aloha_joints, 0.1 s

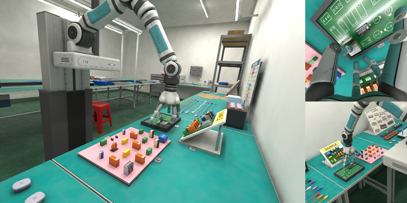R joints -9 53 95 0 31 9, 604 91 40, 0 0 -100, 100 1 0, 38, tips 0 -27 147, 110 -36 132, 16 22 146, -16 22 147, -110 -36 132. Torso joints 781. Base. Camera 850 -523 275, -47 86 -22, 86 50 9
[-0.163, 0.929, 1.664, 0.003, 0.547, 0.151, 0.24, 0.000, -0.027, 0.147, 0.110, -0.036, 0.132, 0.016, 0.022, 0.146, -0.016, 0.022, 0.147, -0.110, -0.036, 0.132, 0.781, 0.000, 0.000, 0.000]

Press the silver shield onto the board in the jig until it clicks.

[-0.161, 0.955, 1.609, -0.004, 0.577, 0.156, 0.24, 0.000, -0.027, 0.147, 0.112, -0.036, 0.130, 0.016, 0.022, 0.146, -0.016, 0.022, 0.147, -0.113, -0.037, 0.129, 0.781, 0.000, 0.000, 0.000]
